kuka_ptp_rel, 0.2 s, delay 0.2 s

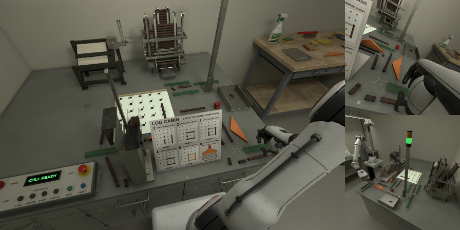R joints 70 29 116 55 47 -123, 375 -420 893, 7 14 -99, 98 -21 4, 12, tips 25 43 155, 25 91 157, 9 62 105, -14 57 94, -30 56 84. Torso joints 575. Base. Head -12 47. Camera 18 133 1642, 67 -14 -73, -21 -98 0

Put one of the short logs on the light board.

PTP_REL {A1 0.07, A2 0.26, A3 -0.30, A4 -0.18, A5 0.13, A6 0.10}
GRIP(12.0)
SET_base({forward -0.6, left 48.0, turn_left 0.00})
